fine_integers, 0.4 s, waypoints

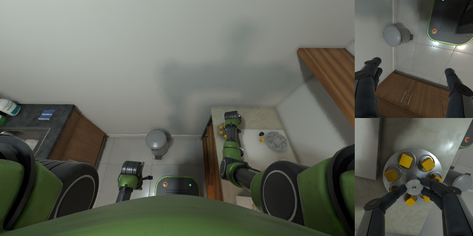R 528 -388 877, -2 4 -100, -35 93 4, 26, tips 0 -22 144, 12 21 146, -12 21 146. L 173 231 923, 28 9 -96, -96 -6 -28, 126, tips 0 75 145, 12 -74 147, -12 -74 147. Base. Camera 98 1 1791, 50 1 -87, 3 -100 0
52822,-38809,87711,5642,-30762,-597,2596,0,-2233,14445,1151,2066,14621,-1152,2081,14623,17292,23114,92278,-21122,19535,-2059,12610,0,7516,14545,1152,-7404,14656,-1151,-7403,14656,0,0,0

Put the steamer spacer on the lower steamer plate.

52770,-38853,86569,5643,-30774,-594,1145,0,-1170,14088,1152,1069,14321,-1152,1155,14332,17285,23114,92279,-21122,19535,-2055,12610,0,7519,14542,1151,-7410,14652,-1152,-7410,14652,7,0,0
